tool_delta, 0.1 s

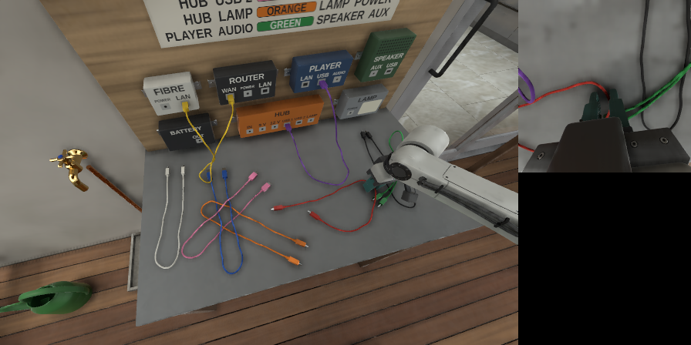R 360 584 327, -3 99 10, 97 0 25, 18. Base. Head -14 57. Camera 601, 0 84 54, 100 0 0

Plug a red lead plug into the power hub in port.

R499500498500500500522 B500500500
